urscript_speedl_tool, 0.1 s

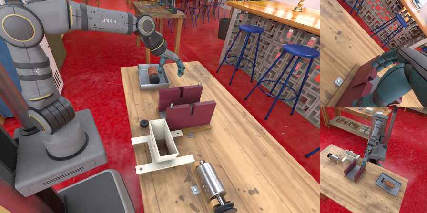R 53 334 605, 0 100 0, 98 0 21, 69, tips 13 -1 104, 18 80 105, 3 80 105. Camera 516, 3 64 77, 100 -4 0

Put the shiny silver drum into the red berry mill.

speedl(in_tool([-0.243, 0.020, 0.001, -0.01, 0.01, -0.03]), a=5)
rq_move(36)
set_thumb([0.000, 0.000, 0.000])
set_index([0.000, 0.000, 0.000])
set_middle([0.000, 0.000, 0.000])
